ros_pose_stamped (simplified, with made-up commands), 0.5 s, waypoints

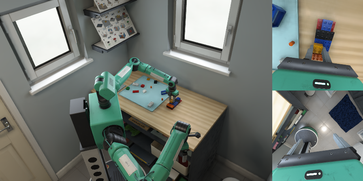R 447 -366 272, 0 0 -100, 0 -100 0, 110. L 638 329 51, 0 0 -100, 58 -81 0, 30. Base. Camera 123 -1094 1374, 11 78 -62, 98 -20 -8
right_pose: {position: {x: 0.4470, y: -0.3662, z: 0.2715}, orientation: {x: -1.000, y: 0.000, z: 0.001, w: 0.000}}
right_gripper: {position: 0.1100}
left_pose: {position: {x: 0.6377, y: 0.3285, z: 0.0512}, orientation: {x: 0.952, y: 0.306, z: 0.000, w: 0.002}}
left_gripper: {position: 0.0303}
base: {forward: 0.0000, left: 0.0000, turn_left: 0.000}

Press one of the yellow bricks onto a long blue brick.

right_pose: {position: {x: 0.4466, y: -0.3664, z: 0.2716}, orientation: {x: -1.000, y: 0.000, z: 0.001, w: 0.001}}
left_pose: {position: {x: 0.6375, y: 0.3276, z: 0.0385}, orientation: {x: 0.952, y: 0.306, z: 0.000, w: 0.002}}
left_gripper: {position: 0.0176}
base: {forward: 0.0001, left: 0.0000, turn_left: 0.000}
